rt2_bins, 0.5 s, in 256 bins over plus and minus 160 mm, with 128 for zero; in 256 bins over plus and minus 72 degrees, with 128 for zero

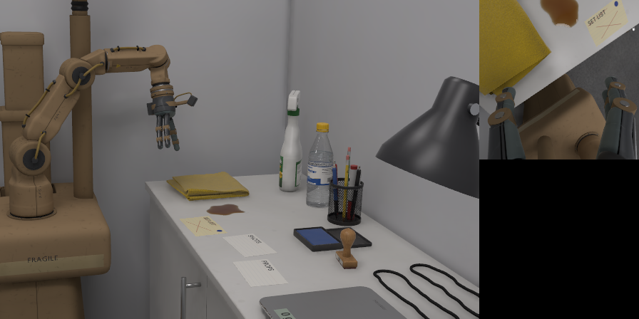R 77 349 995, 34 8 -94, 84 -47 27, 106, tips 0 -64 122, 10 63 123, -10 63 123. Camera 1856 -67 1414, -92 31 -24, 32 95 3

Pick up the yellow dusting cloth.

0 94 193 115 151 141 178 0 128 128 128 128 128 128 128 128 128
